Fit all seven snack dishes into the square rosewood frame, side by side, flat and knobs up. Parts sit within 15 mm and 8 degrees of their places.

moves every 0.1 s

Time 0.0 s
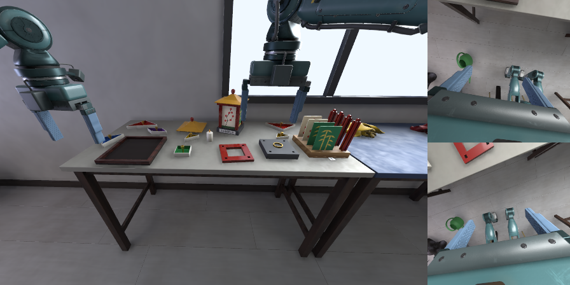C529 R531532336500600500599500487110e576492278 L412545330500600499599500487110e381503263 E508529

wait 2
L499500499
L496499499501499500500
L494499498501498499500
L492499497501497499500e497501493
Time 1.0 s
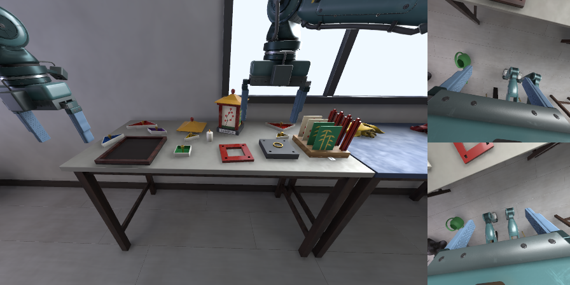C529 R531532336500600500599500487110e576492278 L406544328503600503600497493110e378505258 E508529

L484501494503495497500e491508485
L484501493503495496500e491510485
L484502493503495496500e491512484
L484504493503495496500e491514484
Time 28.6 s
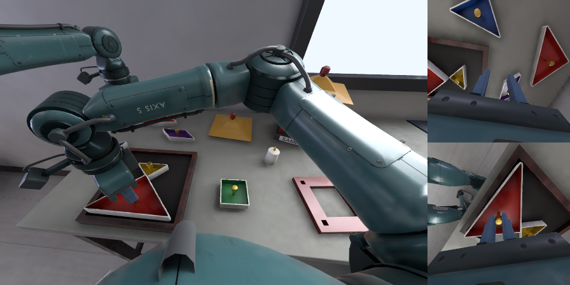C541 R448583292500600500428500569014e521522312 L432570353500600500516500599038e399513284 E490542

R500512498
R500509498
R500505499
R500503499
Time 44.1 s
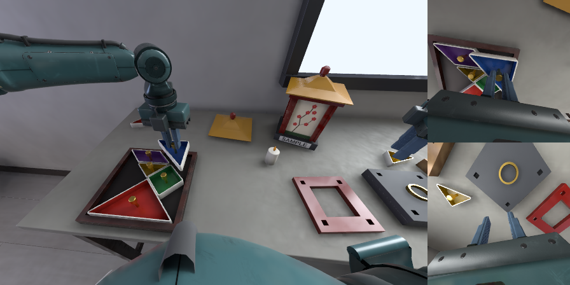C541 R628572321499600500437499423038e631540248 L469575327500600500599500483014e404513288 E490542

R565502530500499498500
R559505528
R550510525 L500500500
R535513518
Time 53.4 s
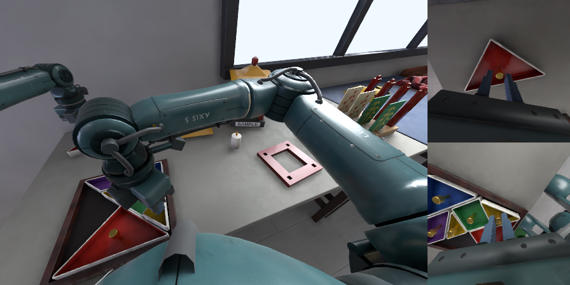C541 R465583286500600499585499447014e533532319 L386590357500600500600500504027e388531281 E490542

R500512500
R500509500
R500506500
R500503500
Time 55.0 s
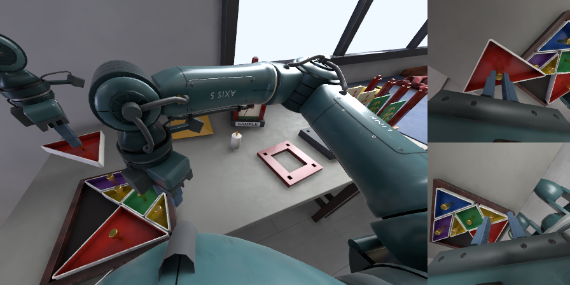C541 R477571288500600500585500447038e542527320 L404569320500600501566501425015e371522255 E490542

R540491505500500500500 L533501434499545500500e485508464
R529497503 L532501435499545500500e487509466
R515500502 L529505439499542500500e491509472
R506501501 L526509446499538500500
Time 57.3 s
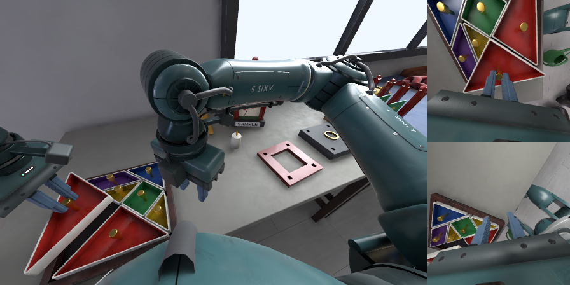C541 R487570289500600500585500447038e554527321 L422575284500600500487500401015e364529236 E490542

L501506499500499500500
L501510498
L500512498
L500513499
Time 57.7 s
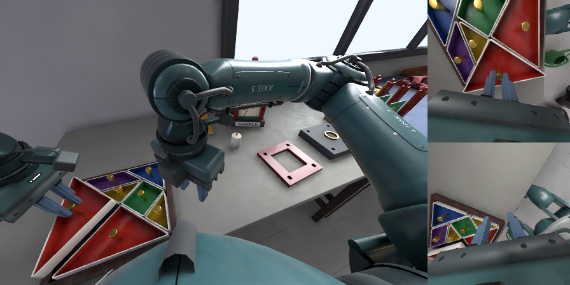C541 R487570289500600500585500447038e554527321 L422580284500600500488500401015e364531235 E490542

L500514500
L500515500
L500514500
L500511500
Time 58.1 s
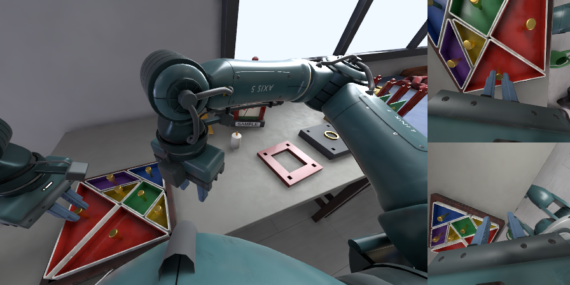C541 R487570289500600500585500447038e554527321 L422586284500600500488500401015e364533235 E490542

L500508500
L500506500
L500503500
hold
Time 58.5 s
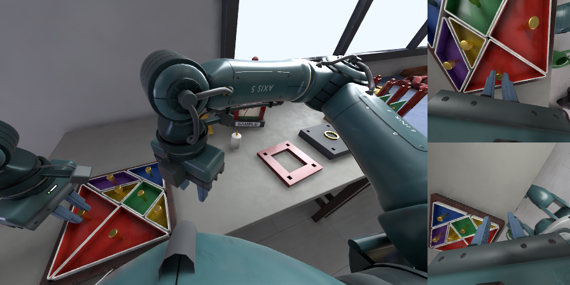C541 R487570289500600500585500447038e554527321 L422588284500600500488500401015e364533236 E490542

hold
L500500500501500500523
L500497500
L500485500
L500472500500500500500
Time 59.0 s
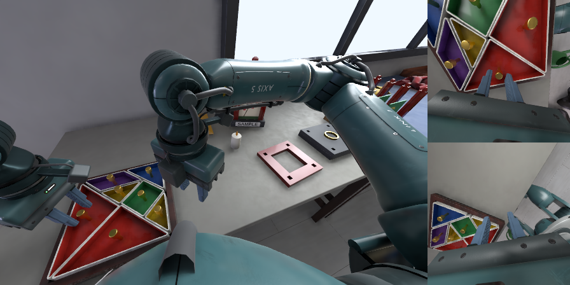C541 R487570289500600500585500447038e554527321 L422585284500600500488500401033e364533235 E490542

L500457500e502484501
L500448500
L500446500
L500452499
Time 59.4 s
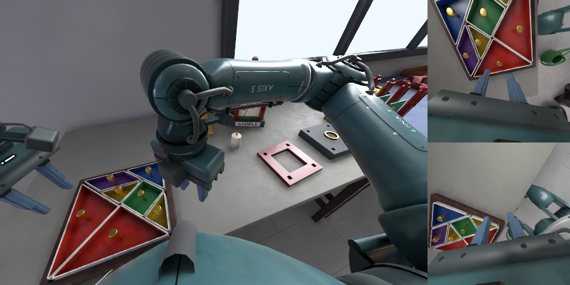C541 R487570289500600500585500447038e554527321 L422565284500600500488500401038e365526236 E490542

L500465499
L500479500
L500490501
hold
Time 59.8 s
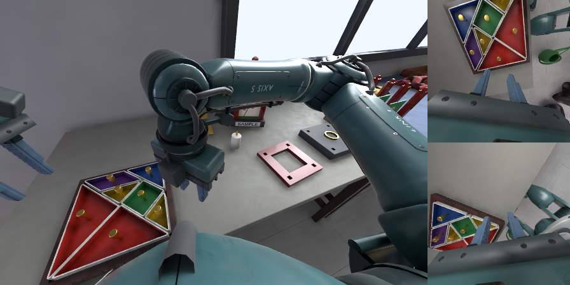C541 R487570289500600500585500447038e554527321 L422555284500600500488500401038e366522238 E490542

hold
hold
hold
hold
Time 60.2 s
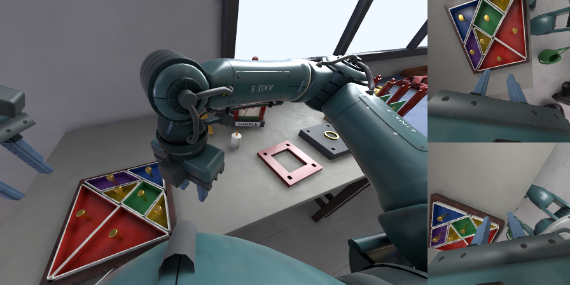C541 R487570289500600500585500447038e554527321 L422555284500600500488500401038e366522238 E490542

hold
hold
hold
hold
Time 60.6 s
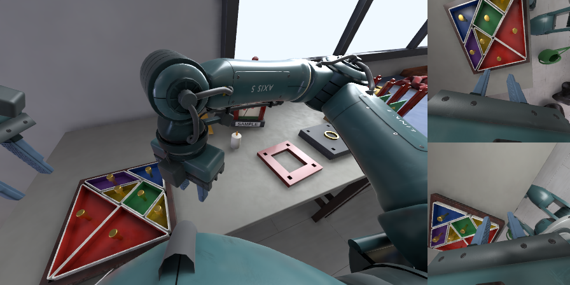C541 R487570289500600500585500447038e554527321 L422555284500600500488500401038e366522238 E490542

done
